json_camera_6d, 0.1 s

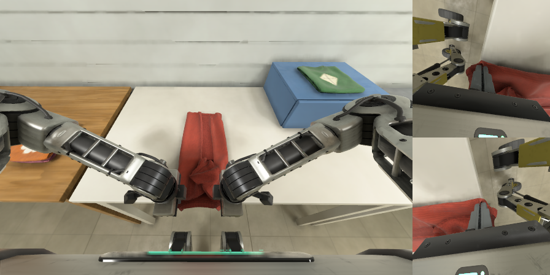R 57 202 450, -7 56 82, -1 83 -56, 2. L -94 202 450, 7 56 82, 1 -82 57, 2. Base. Head 0 52. Camera 1276, 0 -62 -78
{"right": {"position": [0.057, 0.202, 0.450], "rotation": [0.998, 0.051, 0.048, -0.015, 0.826, -0.564], "gripper": 0.002}, "left": {"position": [-0.094, 0.202, 0.450], "rotation": [-0.997, 0.033, 0.064, 0.009, -0.825, 0.566], "gripper": 0.002}, "base": [0.000, 0.000, 0.000], "head": [0.001, 0.900]}

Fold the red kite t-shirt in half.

{"right": {"position": [0.057, 0.200, 0.453], "rotation": [0.998, 0.051, 0.048, -0.015, 0.826, -0.564], "gripper": 0.002}, "left": {"position": [-0.094, 0.200, 0.453], "rotation": [-0.997, 0.035, 0.064, 0.008, -0.825, 0.566], "gripper": 0.002}, "base": [0.000, 0.000, 0.000], "head": [0.001, 0.900]}
